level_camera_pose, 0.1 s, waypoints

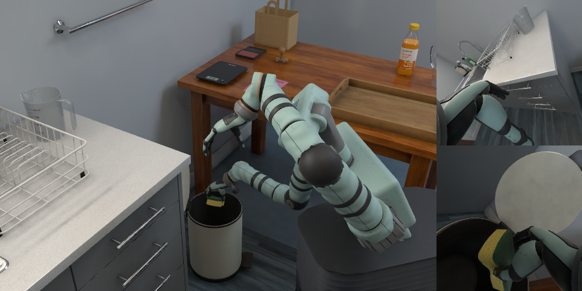R -26 1354 1651, -7 100 2, -96 -7 27, 38, tips 13 14 104, 17 64 105, 4 65 105. L 10 726 1102, 0 100 0, 98 0 21, 81, tips 13 10 103, 18 -89 104, 3 -90 105. Camera 1747, -1 54 84, 100 1 0
R494838663493600502404493527038t500500500i500500500m500500500 L502681525500600500598500521081t500500500i500500500m500500500

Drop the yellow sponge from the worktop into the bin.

R493839663493600502404493527023t500505500i500497500m500496499 L502682525500600500598500521081
